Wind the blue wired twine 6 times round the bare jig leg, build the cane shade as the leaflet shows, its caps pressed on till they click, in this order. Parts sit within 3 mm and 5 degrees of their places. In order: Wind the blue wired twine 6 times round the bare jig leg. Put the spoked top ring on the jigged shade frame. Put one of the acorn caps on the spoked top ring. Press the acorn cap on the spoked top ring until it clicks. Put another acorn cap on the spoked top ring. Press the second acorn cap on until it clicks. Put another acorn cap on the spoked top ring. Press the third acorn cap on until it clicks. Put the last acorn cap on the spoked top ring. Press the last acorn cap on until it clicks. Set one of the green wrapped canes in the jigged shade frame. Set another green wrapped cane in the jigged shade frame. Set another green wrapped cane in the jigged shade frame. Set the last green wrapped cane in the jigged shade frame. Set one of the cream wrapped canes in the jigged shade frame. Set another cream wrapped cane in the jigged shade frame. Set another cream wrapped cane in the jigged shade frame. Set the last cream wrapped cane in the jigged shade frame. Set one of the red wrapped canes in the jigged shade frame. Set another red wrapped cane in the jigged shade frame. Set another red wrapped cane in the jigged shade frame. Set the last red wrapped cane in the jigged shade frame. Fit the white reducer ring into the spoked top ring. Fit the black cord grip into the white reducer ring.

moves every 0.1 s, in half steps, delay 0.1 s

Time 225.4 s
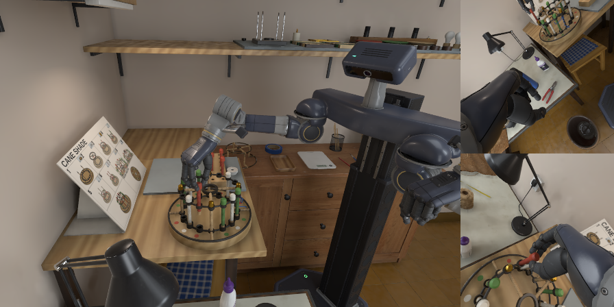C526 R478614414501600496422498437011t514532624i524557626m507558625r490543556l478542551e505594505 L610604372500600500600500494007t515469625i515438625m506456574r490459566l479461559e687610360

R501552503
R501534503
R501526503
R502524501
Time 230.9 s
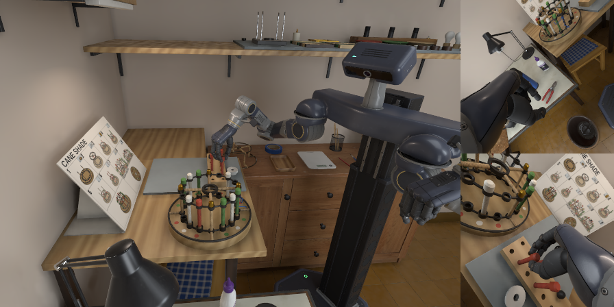C526 R494630498500600500415500448011t515533624i524558626m506560625r490540564l479539558e548623566 L610604372500600500600500494007t515469625i515438625m506456574r490459566l479461559e686610360

R501448496r500500497l501500498
R496458488t501509498m500496498r500500497l500500498
R489458468e457452488
R480452450r500500497l500500498e444440479
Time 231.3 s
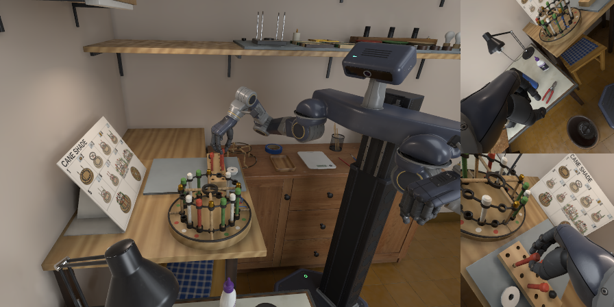C526 R493619496500600500415500448011t515532624i524557626m506559625r490540560l479540555e540613564 L610604372500600500600500494007t515469625i515438625m506456574r490459566l479461559e686610360

R475446435t501510497l500501498
R471442429m500496498r500501498l500501498
R472440427t501511497r500501498l500501498
R474438428i498494498m500495498
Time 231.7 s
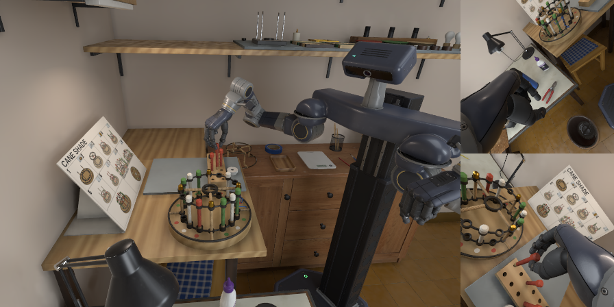C526 R487607481500600500415500448011t515532624i524557626m506560625r490540558l478541552e525599554 L610604372500600500600500494007t515469625i515438625m506456574r490459566l479461559e686610360

R474440428r500501499l500501499e452434439
R472448427l500501499
R468464422499498502500t502511497r499502499e457466426
R465480416t502512496i498493497e455492415
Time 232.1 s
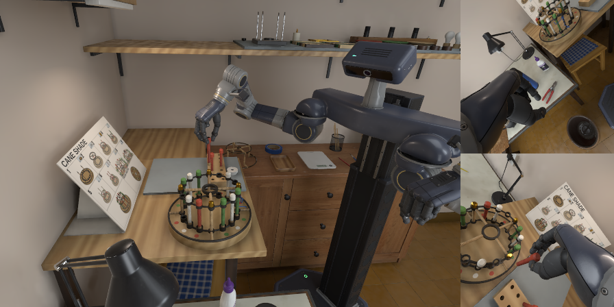C526 R480595464500600500415500448011t515532624i524557626m506560625r490541557l478542551e515587539 L610604372500600500600500494007t515469625i515438625m506456574r490459566l479461559e686610360

R464494414
R463504411
R464506409r500501500
R465506412
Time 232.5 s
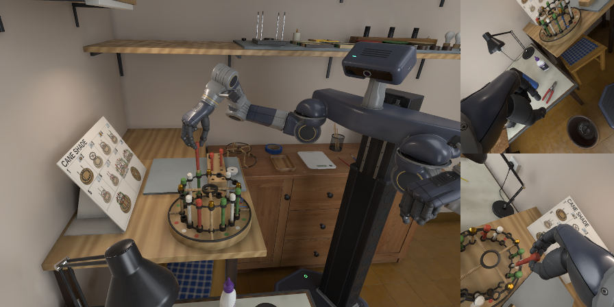C526 R471594444500600501415501447011t515533624i524557626m506560625r490542556l478542551e508585520 L610604372500600500600500494007t515469625i515438625m506456574r490459566l479461559e686610360

R468506420
R472506432e494488436
R481510454e499494463
R489514479
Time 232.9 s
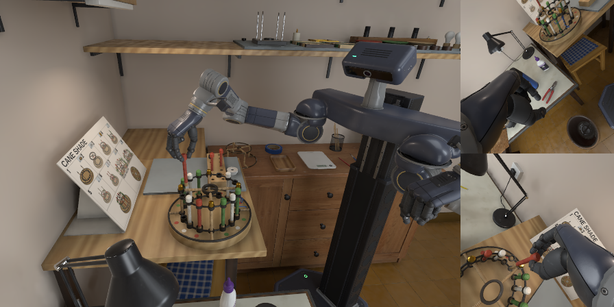C526 R464596427500600501415501447011t515533624i524557626m506560625r490543556l478542551e506582506 L610604372500600500600500494007t515469625i515438625m506456574r490459566l479461559e687610360

R496510494
hold
hold
hold
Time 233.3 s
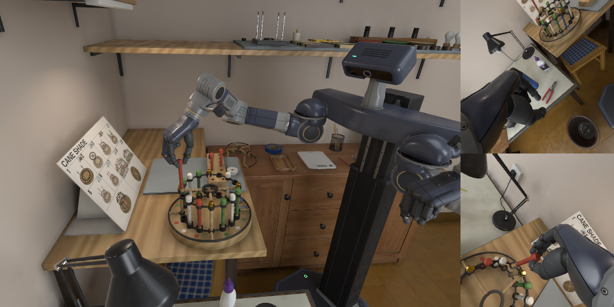C526 R463598425500600500415500447011t515533624i524557626m506560625r490543556l478542551e506583505 L610604372500600500600500494007t515469625i515438625m506456574r490459566l479461559e687610360

R506506502499498504500
R507516503498498506500
R505526504
R503534503
